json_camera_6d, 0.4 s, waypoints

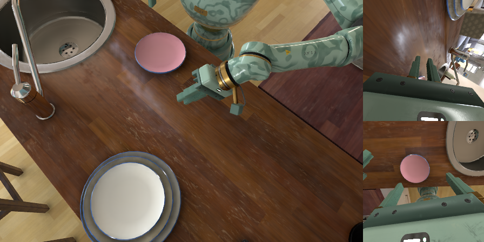R -121 -317 558, -4 40 92, -84 -50 18, 110. L 8 -62 633, -75 34 56, -64 -20 -74, 18. Camera 622, 4 -40 -92
{"right": {"position": [-0.121, -0.317, 0.558], "rotation": [-0.534, 0.767, -0.355, -0.844, -0.505, 0.180], "gripper": 0.110}, "left": {"position": [0.008, -0.062, 0.633], "rotation": [0.134, 0.918, -0.373, -0.644, -0.205, -0.737], "gripper": 0.018}}

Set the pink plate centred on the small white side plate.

{"right": {"position": [-0.121, -0.317, 0.558], "rotation": [-0.534, 0.767, -0.356, -0.844, -0.505, 0.179], "gripper": 0.110}, "left": {"position": [0.039, -0.200, 0.723], "rotation": [-0.299, 0.869, -0.395, -0.474, -0.494, -0.729], "gripper": 0.018}}
